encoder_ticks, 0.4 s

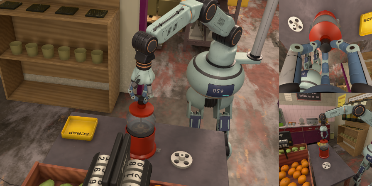R joints 45 45 55 4 75 97, 453 -453 1044, -1 0 -100, -80 -61 1, 25, tips 0 -21 146, 18 11 146, -18 9 146. Torso joints 292. Camera 1507 -501 1786, -83 3 -56, 1 100 3
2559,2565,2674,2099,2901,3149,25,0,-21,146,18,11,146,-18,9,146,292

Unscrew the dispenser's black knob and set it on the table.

2559,2565,2674,2097,2901,2566,11,0,-9,141,3,1,138,-2,1,138,292
